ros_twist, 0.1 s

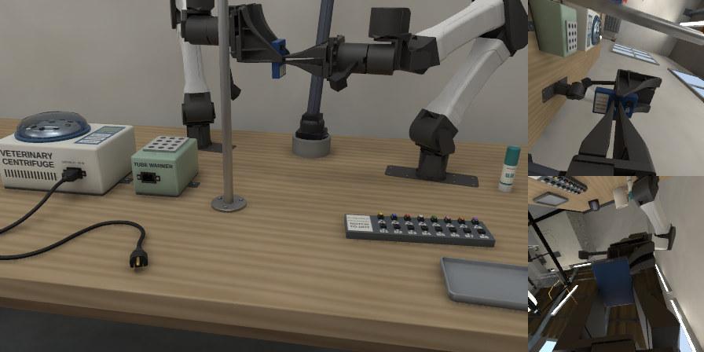R 225 -12 270, 0 100 0, -100 0 6, 44. L 233 10 267, 1 -100 0, 5 0 100, 7. Camera 1070 279 382, -86 -33 -38, -36 93 0

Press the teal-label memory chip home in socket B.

right_twist: {linear: {x: 0.000, y: -0.002, z: 0.006}, angular: {x: 0.02, y: -0.02, z: 0.03}}
right_gripper: {position: 0.034}
left_twist: {linear: {x: 0.000, y: 0.002, z: 0.006}, angular: {x: -0.01, y: -0.02, z: 0.01}}
left_gripper: {position: 0.000}
